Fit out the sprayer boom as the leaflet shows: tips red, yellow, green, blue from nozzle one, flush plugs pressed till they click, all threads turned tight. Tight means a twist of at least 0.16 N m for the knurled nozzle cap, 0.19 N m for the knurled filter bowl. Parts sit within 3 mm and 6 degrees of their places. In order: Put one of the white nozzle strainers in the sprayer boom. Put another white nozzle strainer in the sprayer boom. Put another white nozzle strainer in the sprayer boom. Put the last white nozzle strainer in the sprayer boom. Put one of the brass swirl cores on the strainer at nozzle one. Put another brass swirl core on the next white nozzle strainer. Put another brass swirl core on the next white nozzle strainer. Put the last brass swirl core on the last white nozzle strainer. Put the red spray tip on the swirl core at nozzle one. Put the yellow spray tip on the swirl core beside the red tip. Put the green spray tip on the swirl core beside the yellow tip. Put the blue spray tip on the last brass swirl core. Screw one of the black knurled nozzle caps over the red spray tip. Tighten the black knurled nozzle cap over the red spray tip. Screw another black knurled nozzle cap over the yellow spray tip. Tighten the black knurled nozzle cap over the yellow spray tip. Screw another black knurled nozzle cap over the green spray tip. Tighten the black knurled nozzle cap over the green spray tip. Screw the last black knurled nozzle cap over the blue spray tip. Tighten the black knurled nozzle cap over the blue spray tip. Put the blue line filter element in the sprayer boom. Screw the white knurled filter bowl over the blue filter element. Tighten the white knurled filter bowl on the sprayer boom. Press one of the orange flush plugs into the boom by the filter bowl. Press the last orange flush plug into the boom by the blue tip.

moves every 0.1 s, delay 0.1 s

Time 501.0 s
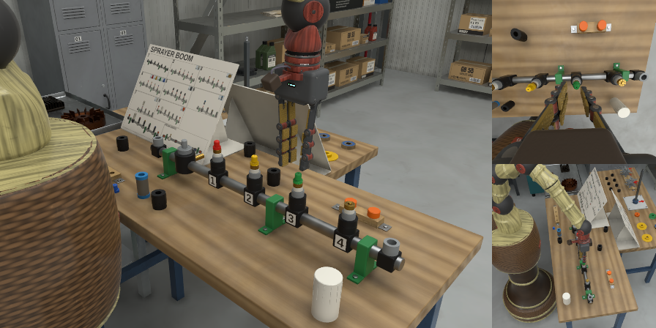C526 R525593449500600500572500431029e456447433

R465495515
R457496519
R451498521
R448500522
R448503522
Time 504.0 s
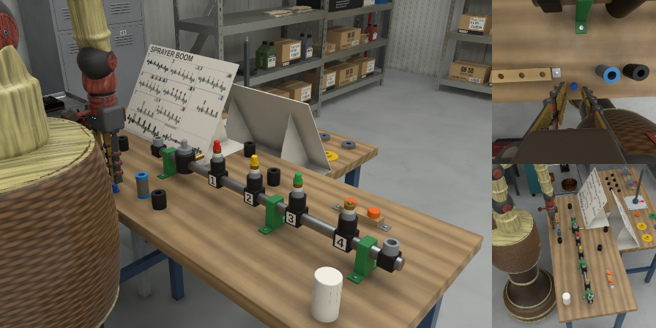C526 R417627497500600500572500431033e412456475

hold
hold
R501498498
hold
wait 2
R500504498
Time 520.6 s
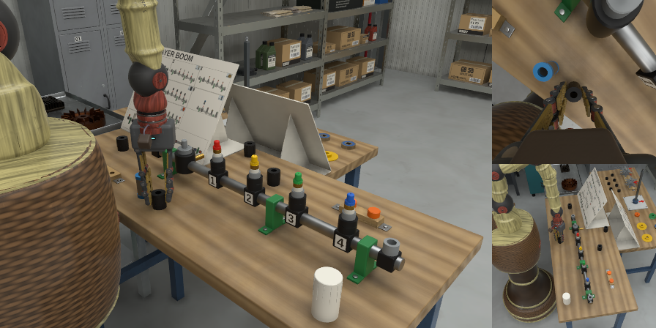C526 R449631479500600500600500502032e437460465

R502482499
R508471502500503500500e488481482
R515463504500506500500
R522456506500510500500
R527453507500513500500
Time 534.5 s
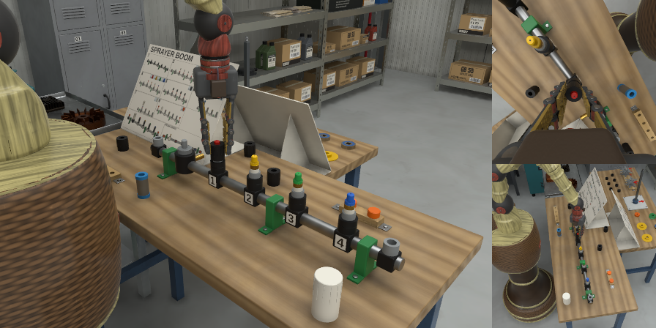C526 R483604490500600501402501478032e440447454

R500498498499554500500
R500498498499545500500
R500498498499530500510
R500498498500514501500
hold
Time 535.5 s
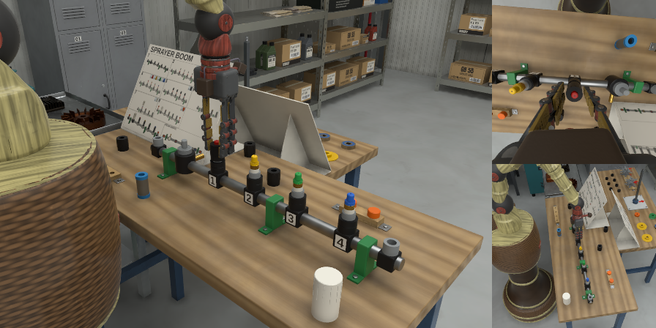C526 R484604489500600500420500560042e440447454

R500499498501464500500
R500498499501451501500
R500498499500444501500
R500498499500442500500
R499499498500442500500
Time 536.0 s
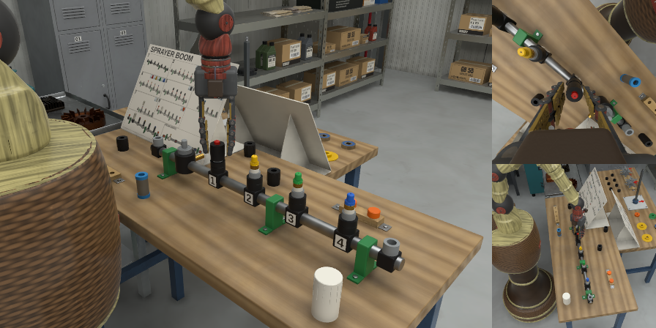C526 R484604489500600500401500489042e441447454

R499499498501441500500
R500499499501441500500
R500498499500441500500
R500498499500441500500
R500498499500441501500
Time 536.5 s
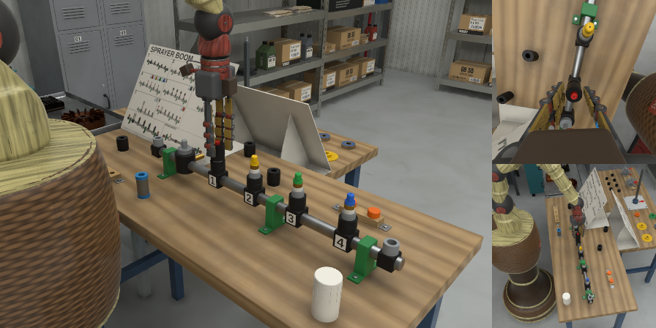C526 R484604489501600500459500409042e440447454

R500499498500441501500
R500499498500441500500
R499499498501441500500
R499498499501442500500
R500498499500442500500
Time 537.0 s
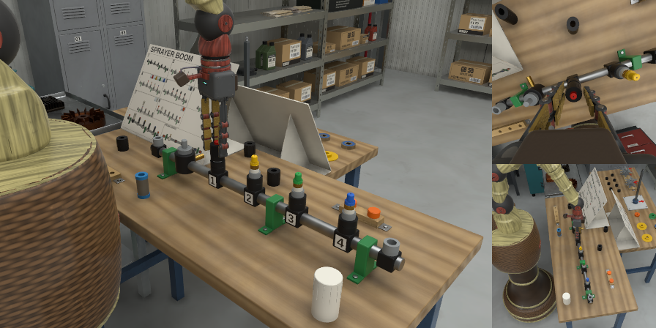C526 R483604489500600500559500419042e441447455

R500498499500441500500
R500499499500441500500
R499499498500441500500
R499499498500441500500
R500498499501441501500
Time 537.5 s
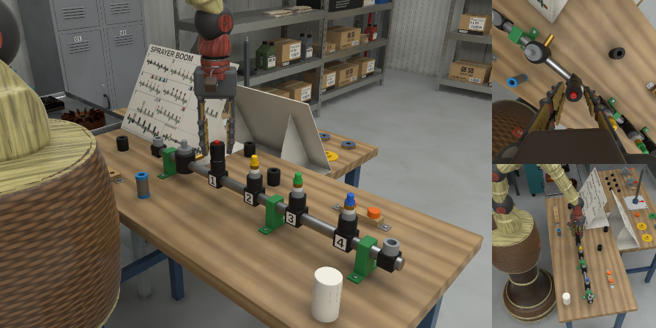C526 R483604489500600500600500509042e441447455

R500498499501441501500
R500499499500441500500
R499499498500441500500
R499498499501441500500
R500498499501447500500
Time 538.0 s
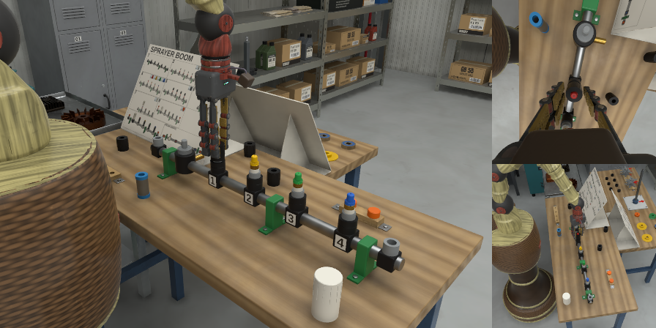C526 R483604489500600500542500591042e441447455

R500498498500456500500
R500499498500470500500
R500499499500486500500
hold
hold
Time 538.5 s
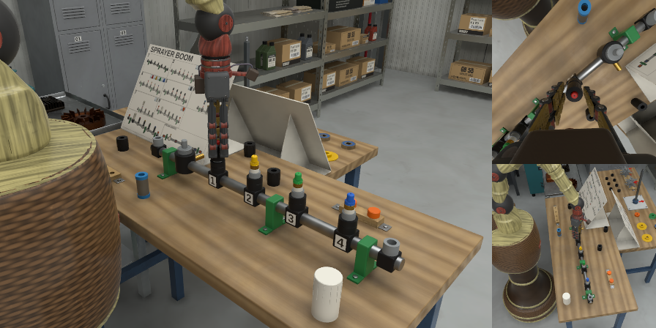C526 R484604489500600500487500599042e441447455

hold
R499498498501500500460
R499498499501500500460
R500498499500500500460
hold
hold
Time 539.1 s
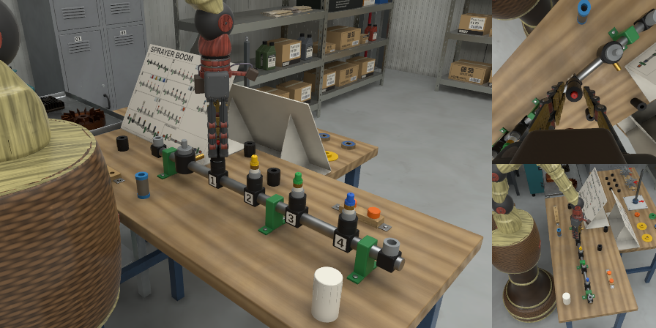C526 R484604489500600500487500599039e441447455

R499499498500500500464
hold
hold
hold
hold
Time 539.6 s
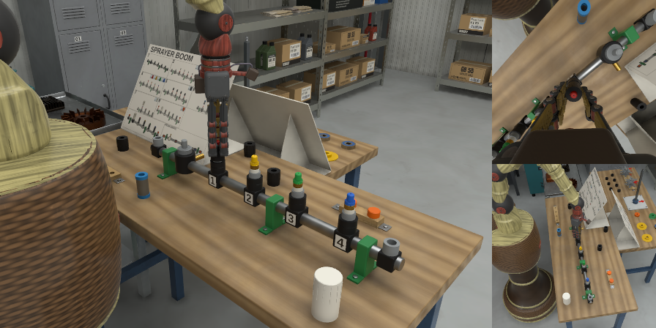C526 R484604490500600500487500599032e441447455

R499499498500507500500
R499499498500520500500
R499499498500536500500
R499499498500549500500
R499499498500556500500
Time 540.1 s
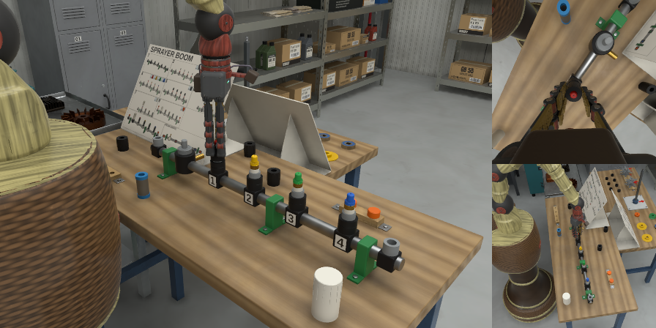C526 R484604489500600500522500598032e441447455

R499499498500558500500
R499499498500559500500
R499499498499559500500
R499499498499559500500
R499499498499559500500
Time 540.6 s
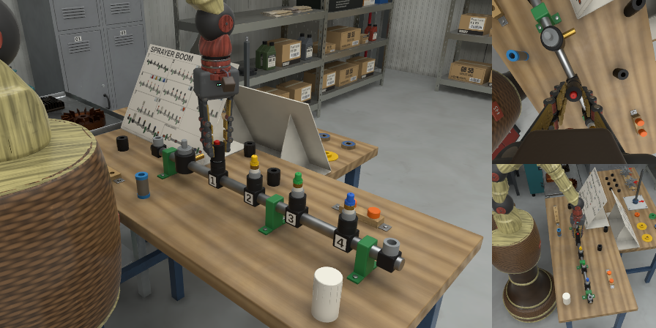C526 R484604489500600500595500531032e441447455

R499499499499559500500
R499499499499559500500
R500499499500559500500
R500499499500559500500
R500499499500559500500
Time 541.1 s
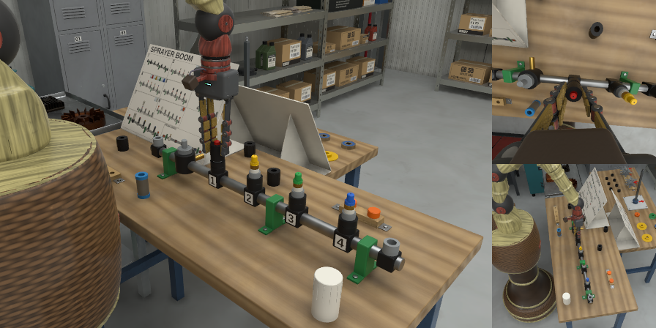C526 R484605489500600500575500433032e441447455

R500499499499559499500
R500499499499559499500
R500499499499559500500
R500499499499559500500
R500499499499559500500
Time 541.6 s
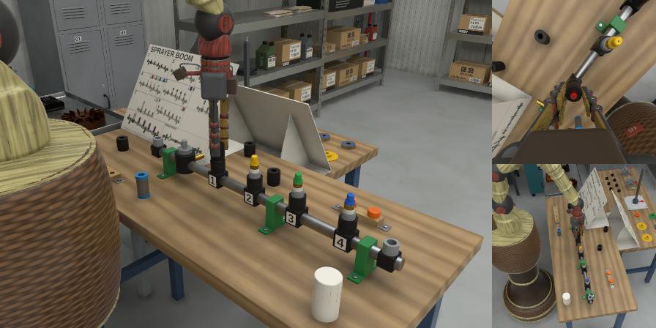C526 R483605489500600501480500402031e441447455

R500499499499559500500
R500499498499559500500
R500499498499559500500
R500499498499559500500
R500499498499559500500
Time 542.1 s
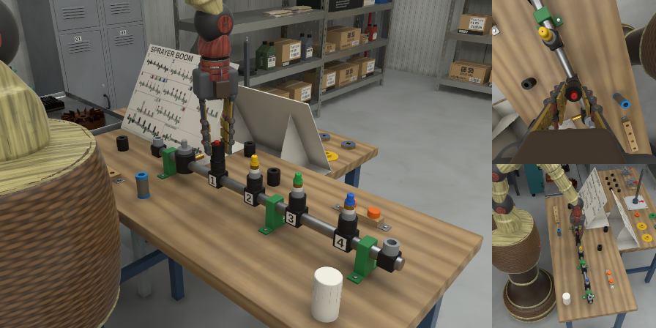C526 R483605489500600501409501458031e441446455

R500498498499559500500
R500498498499553500500
R500498498499544501500
R500498498499530501510
R500498498499515500500
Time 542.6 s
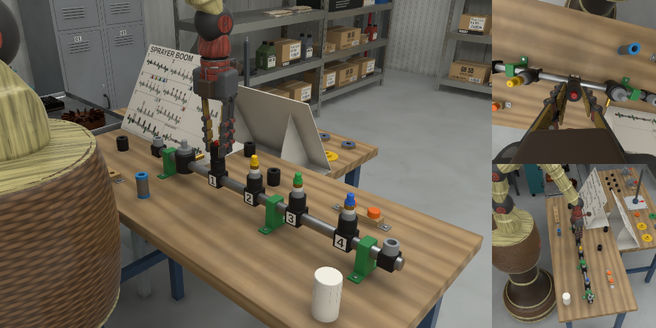C526 R483605490500600500416500555031e441446455

R500498498500504500500
hold
hold
hold
hold
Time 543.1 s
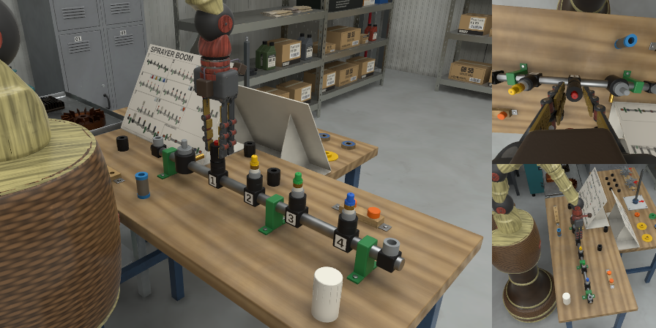C526 R484605489500600500421500561042e441446455

R499499499
R499499499500493500500
R499499498500480500500
R500498498500464500500
R500498499500451500500
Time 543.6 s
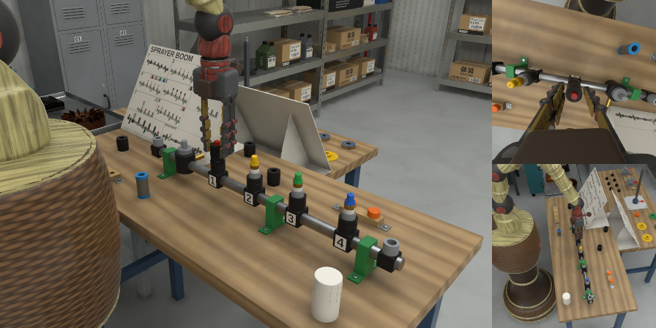C526 R483605489500600500411500545042e441447455

R500498499500444500500
R500499499500442501500
R500499498501441501500
R500498498501441501500
R500498498501441500500
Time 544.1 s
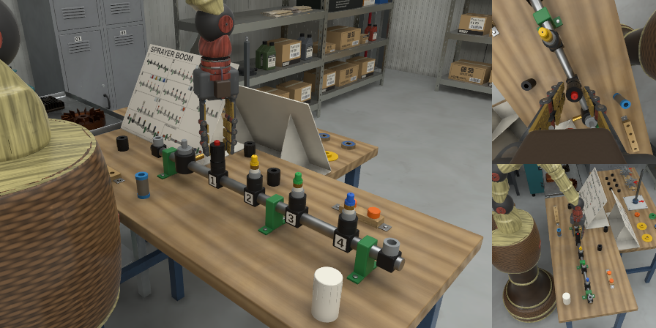C526 R484605489500600500414500450042e441447455

R499498499500441500500
R499499499500441500500
R500499499500442500500
R500499499501442500500
R500498498501441500500
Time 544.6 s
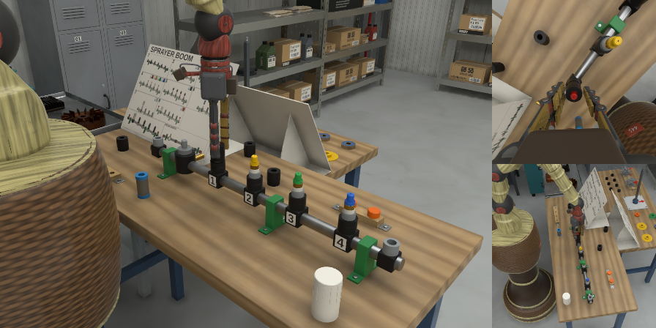C526 R483605489500600500489500401042e441447455

R500498498500441500500
R500498498500441500500
R499499499500441501500
R499499499500441500500
R500499499500441500500
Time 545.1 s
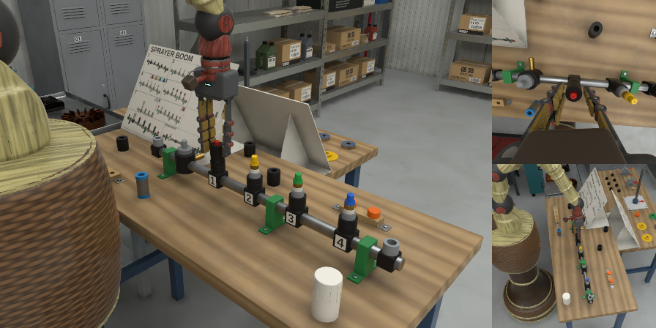C526 R484605489500600500581500441042e441447455

R500498499501441500500
R500498499501441500500
R500498498500442500500
R499498498500441500500
R499498499500441500500
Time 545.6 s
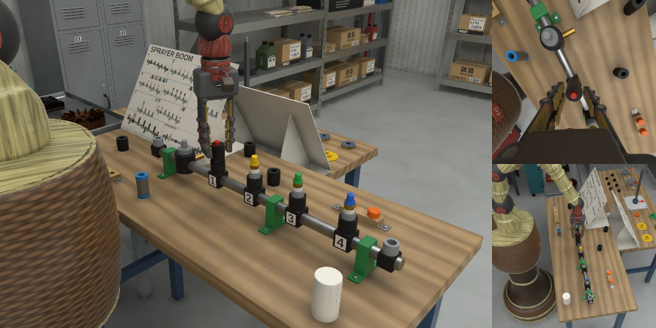C526 R484605489500600500587500549042e441446455

R500499499501441500500
R500499499501441500500
R500499499500447500500
R499498499500456500500
R499498499500470500500
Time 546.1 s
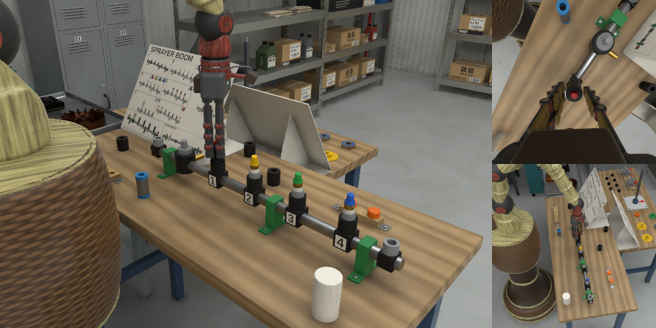C526 R484605489500600500507500600042e441447455

R500498498500486500500
hold
hold
hold
R499499499500500500460
R499499499500500500460
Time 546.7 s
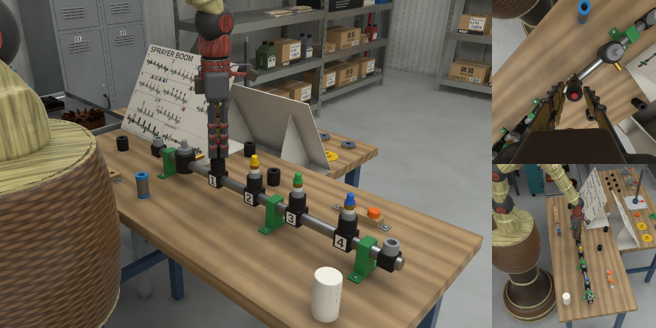C526 R484605489500600500488500599042e441446455

R500499499500500500460
hold
R500498498
R499498498501500500461
R499498498
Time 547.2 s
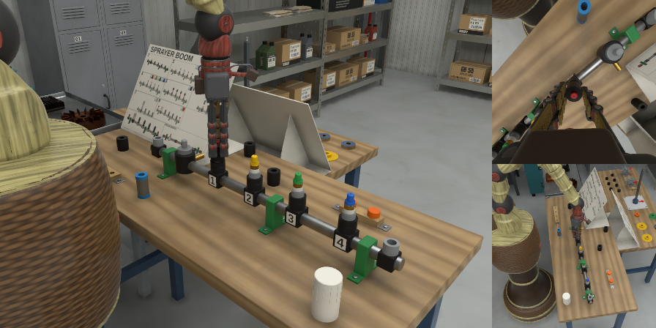C526 R484605489500600500487500599033e441447455

hold
hold
hold
R499498498500505500500
R499498498500513500500
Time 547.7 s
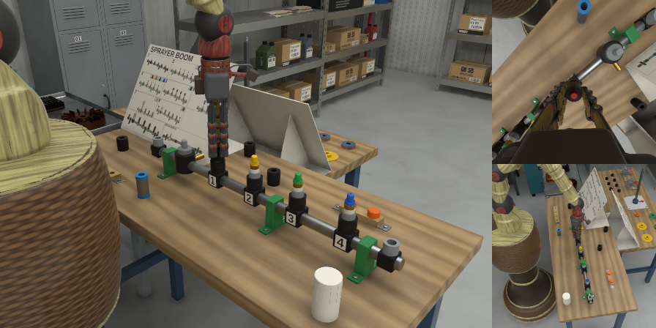C526 R484605489500600500487500599032e441446455

R499498498500527500500
R499498498500543500500
R499498498500554500500
R499498498500559500500
R499498498500559500500
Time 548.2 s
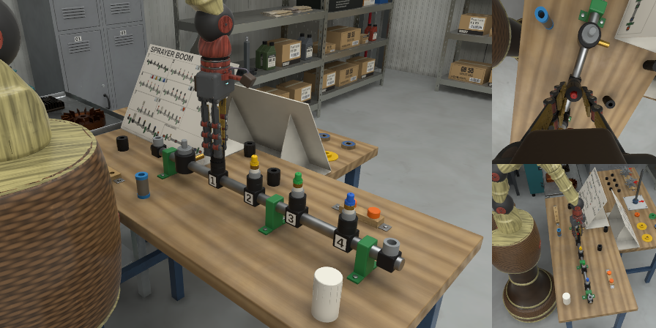C526 R484605489500600500542500591032e441446455

R499498499499559500500
R499498499499559500500
R499498499500559500500
R500498499500559500500
R500498499500559500500
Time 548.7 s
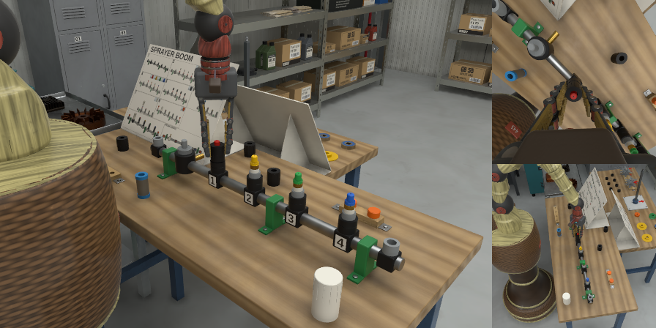C526 R484605489500600500600500499032e441447455

R500498499500559500500
R500498499500559500500
R500498499500559499500
R500498499500559499500
R500498499500559499500
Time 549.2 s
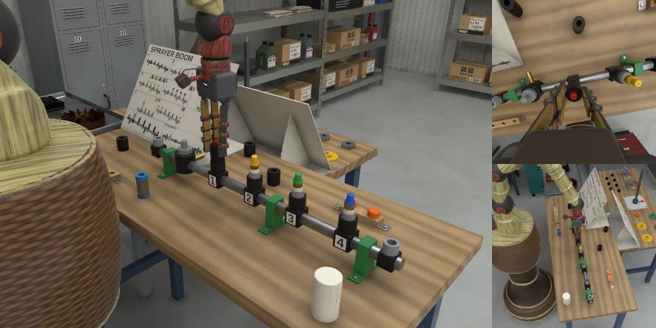C526 R483605489500600500558500419032e441447455

R500498499499559500500
R500498499499559500500
R500498498499559499500
R500498498499559499500
R500498498499559500500
